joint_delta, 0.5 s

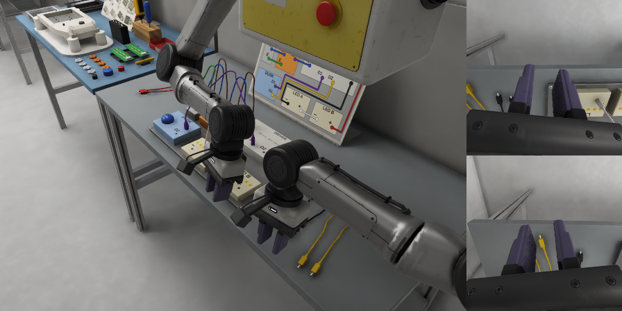R joints -28 32 -95 123 -18 -95 83, -193 -87 145, -22 -4 -98, -18 98 0, 26. L joints -20 31 -104 123 -14 -96 92, -193 92 145, -22 4 -97, 17 99 0, 26. Torso joints 608. Base. Camera -530 -402 714, 48 62 -62, 78 -62 -1

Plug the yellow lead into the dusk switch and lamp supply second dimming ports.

R590540638505851480379500 L529459636497730497475499 B500500500
